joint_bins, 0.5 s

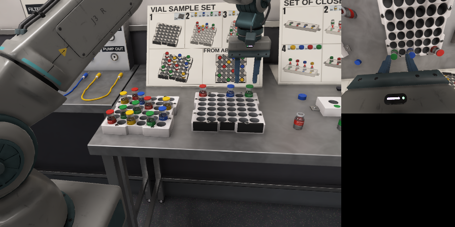R joints 29 54 -9 61 8 66 -40, 610 -371 90, 0 0 -100, -4 100 0, 40. Torso joints 551. Base. Camera -154 -304 426, 84 19 -51, 18 -98 -6

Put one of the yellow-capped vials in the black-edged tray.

102 83 127 213 126 89 147 94 128 128 128 128
